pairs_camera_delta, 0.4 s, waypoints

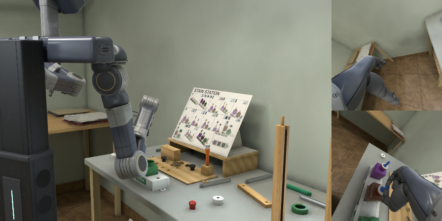R -122 154 1607, -2 97 23, -32 -22 92, 0, tips 18 34 107, 19 55 108, 6 43 69, -10 41 61, -21 40 55. L -576 -93 1956, 0 99 17, -45 15 -88, 96, tips 15 12 123, 21 -106 124, 4 -106 125, -13 -107 122, -28 -104 102. Base. Camera 564, 0 -99 -17

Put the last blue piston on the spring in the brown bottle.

R: position x=+0 y=+1 z=+4 rotation rx=-2.8 ry=+0.2 rz=-0.8 grip=+1 thumb thumb_x=+0 thumb_y=+3 thumb_z=-1 index index_x=+1 index_y=-3 index_z=-2 middle middle_x=+0 middle_y=+0 middle_z=+0 ring ring_x=+0 ring_y=+0 ring_z=+1 little little_x=+0 little_y=+0 little_z=+0 | L: position x=-1 y=+0 z=+1 | base forward=+0 left=+0 turn_left=+0.0
